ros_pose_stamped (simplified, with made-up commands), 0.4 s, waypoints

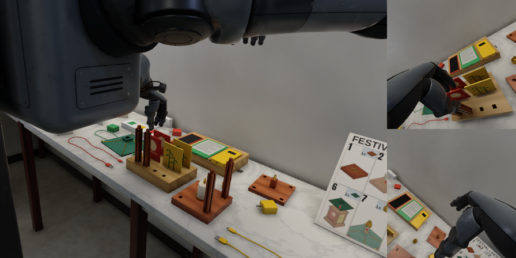R 552 -118 502, 0 0 -100, 100 0 0, 96, tips 17 -13 122, 29 106 123, 6 107 125, -18 107 121. L 462 103 209, 0 0 -100, -98 -18 0, 30, tips 16 -23 123, 26 -70 125, 6 -70 124, -13 -40 66. Base. Camera -208 -432 537, 81 47 -36, 53 -84 10
right_pose: {position: {x: 0.5522, y: -0.1178, z: 0.5018}, orientation: {x: -0.707, y: -0.707, z: 0.000, w: 0.000}}
right_gripper: {position: 0.0960}
right_thumb: {thumb_x: 0.0168, thumb_y: -0.0127, thumb_z: 0.1219}
right_index: {index_x: 0.0291, index_y: 0.1060, index_z: 0.1235}
right_middle: {middle_x: 0.0056, middle_y: 0.1070, middle_z: 0.1246}
right_ring: {ring_x: -0.0180, ring_y: 0.1068, ring_z: 0.1211}
left_pose: {position: {x: 0.4623, y: 0.1028, z: 0.2090}, orientation: {x: -0.767, y: 0.641, z: 0.000, w: 0.001}}
left_gripper: {position: 0.0301}
left_thumb: {thumb_x: 0.0163, thumb_y: -0.0232, thumb_z: 0.1234}
left_index: {index_x: 0.0256, index_y: -0.0700, index_z: 0.1249}
left_middle: {middle_x: 0.0056, middle_y: -0.0698, middle_z: 0.1244}
left_ring: {ring_x: -0.0131, ring_y: -0.0401, ring_z: 0.0662}
base: {forward: 0.0000, left: 0.0000, turn_left: 0.000}

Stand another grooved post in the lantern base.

right_pose: {position: {x: 0.5524, y: -0.1185, z: 0.5015}, orientation: {x: -0.707, y: -0.707, z: 0.000, w: 0.000}}
left_pose: {position: {x: 0.4588, y: 0.1317, z: 0.2115}, orientation: {x: -0.767, y: 0.642, z: 0.002, w: -0.002}}
left_gripper: {position: 0.0306}
left_thumb: {thumb_x: 0.0164, thumb_y: -0.0225, thumb_z: 0.1234}
left_index: {index_x: 0.0258, index_y: -0.0704, index_z: 0.1249}
left_middle: {middle_x: 0.0056, middle_y: -0.0699, middle_z: 0.1244}
left_ring: {ring_x: -0.0134, ring_y: -0.0408, ring_z: 0.0655}
